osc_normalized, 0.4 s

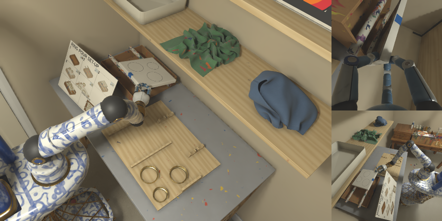R 659 149 155, 69 72 -11, 19 -3 98, 11, tips 0 -27 145, 5 5 146, -5 4 146. Base. Camera 67 -652 1185, 44 45 -78, 78 -63 8

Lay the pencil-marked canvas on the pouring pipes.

[0.005, -0.001, -0.050, -0.035, 0.034, 0.016, 0.99, 0.000, -0.127, 0.053, 0.139, 0.088, 0.125, -0.141, 0.090, 0.126, 0.000, 0.000, 0.000]
